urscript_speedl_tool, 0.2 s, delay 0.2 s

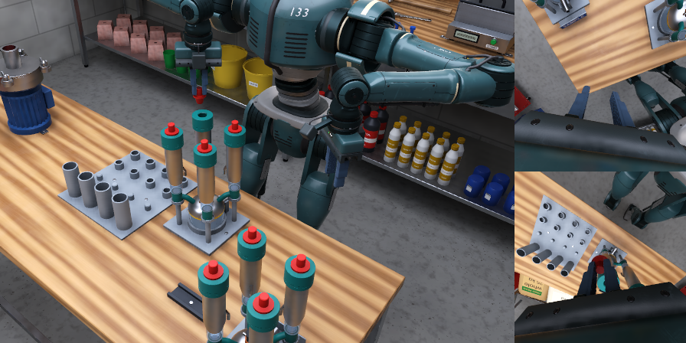R -125 612 1130, -1 100 0, 99 1 13, 14. L 191 643 831, 0 100 0, -27 0 96, 38. Base. Camera 949, 2 61 79, 100 -4 0

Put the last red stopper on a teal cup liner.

speedl(in_tool([-0.127, -0.008, 0.007, 0.00, 0.00, 0.00]), a=5) # right
rq_move(255) # right
speedl(in_tool([0.000, 0.000, 0.000, 0.00, 0.00, 0.00]), a=5) # left
rq_move(167) # left
set_base([0.000, 0.000, 0.00])
